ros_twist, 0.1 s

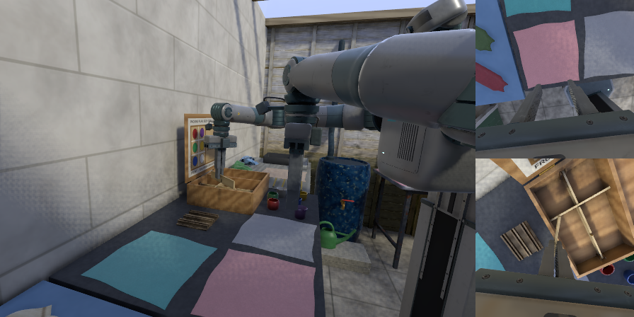R 692 -225 151, 1 0 -100, -80 -60 -1, 4. L 481 221 229, 0 0 -100, -27 -96 0, 59. Base. Camera 598 725 409, 2 -98 -19, -100 -3 4

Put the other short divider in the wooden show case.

right_twist: {linear: {x: -0.060, y: -0.083, z: -0.003}, angular: {x: -0.01, y: 0.00, z: -0.68}}
right_gripper: {position: 0.000}
left_twist: {linear: {x: 0.001, y: -0.003, z: 0.000}, angular: {x: 0.00, y: 0.00, z: 0.00}}
left_gripper: {position: 0.059}
cmd_vel: {linear: {x: 0.000, y: 0.000}, angular: {z: 0.00}}
